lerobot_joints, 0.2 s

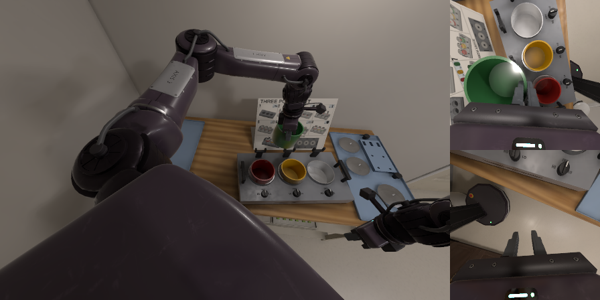R joints 99 45 -113 110 -72 0 87, 437 -190 217, 0 0 -100, 92 -39 0, 26. L joints 98 36 -105 80 -69 12 -108, 584 166 267, 8 -20 -98, -90 -44 1, 6. Torso joints 922. Base. Head 47 55. Camera 108 52 761, 39 42 -82, 73 -69 0
{"right_j1.pos": 99.2, "right_j2.pos": 45.0, "right_j3.pos": -113.2, "right_j4.pos": 110.4, "right_j5.pos": -72.2, "right_j6.pos": 0.0, "right_j7.pos": 87.4, "right_grip.pos": 24, "left_j1.pos": 97.8, "left_j2.pos": 36.2, "left_j3.pos": -105.5, "left_j4.pos": 80.5, "left_j5.pos": -68.6, "left_j6.pos": 12.4, "left_j7.pos": -107.9, "left_grip.pos": 5, "t1.pos": 921.7, "forward.pos": 0.0, "left.pos": 0.0, "turn_left.pos": 0.0, "pan.pos": 46.5, "tilt.pos": 55.1}

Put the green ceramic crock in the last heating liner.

{"right_j1.pos": 99.1, "right_j2.pos": 45.1, "right_j3.pos": -113.3, "right_j4.pos": 110.5, "right_j5.pos": -72.1, "right_j6.pos": -0.1, "right_j7.pos": 87.3, "right_grip.pos": 24, "left_j1.pos": 96.8, "left_j2.pos": 25.7, "left_j3.pos": -105.4, "left_j4.pos": 73.0, "left_j5.pos": -67.4, "left_j6.pos": 14.5, "left_j7.pos": -111.3, "left_grip.pos": 0, "t1.pos": 922.0, "forward.pos": 0.1, "left.pos": -0.1, "turn_left.pos": 0.0, "pan.pos": 46.5, "tilt.pos": 55.1}
